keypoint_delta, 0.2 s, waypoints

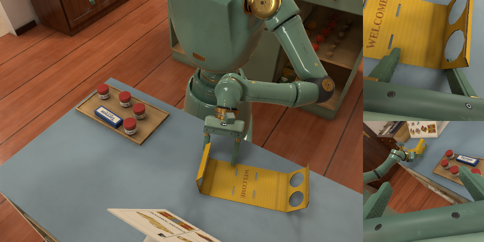R -270 475 1030, 40 34 -85, -89 36 -27, 110. L 80 772 547, -17 75 -64, -96 1 28, 74. Base. Camera 1568, -3 74 67, 100 4 0

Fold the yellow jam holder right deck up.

R501499498500501501500501501 L502509497505502504495503507 B500500500
